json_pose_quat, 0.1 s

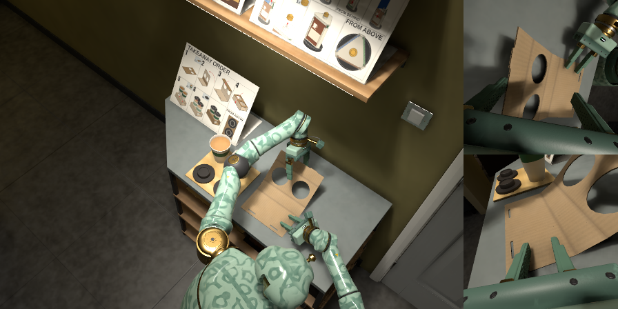R 507 256 17, -8 86 -50, 100 9 1, 36. L 636 363 141, -20 -36 -91, -93 -22 29, 110. Base. Camera -121 -254 1615, 33 46 -82, 81 -59 -1
{"right": {"position": [0.507, 0.256, 0.017], "rotation": [0.366, -0.583, -0.642, -0.337], "gripper": 0.036}, "left": {"position": [0.636, 0.363, 0.141], "rotation": [0.208, 0.781, -0.587, 0.028], "gripper": 0.110}, "base": [0.000, 0.000, 0.000]}

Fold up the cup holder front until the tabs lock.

{"right": {"position": [0.507, 0.255, 0.006], "rotation": [0.356, -0.588, -0.647, -0.330]}, "left": {"position": [0.611, 0.358, 0.166], "rotation": [0.221, 0.779, -0.585, 0.028]}}
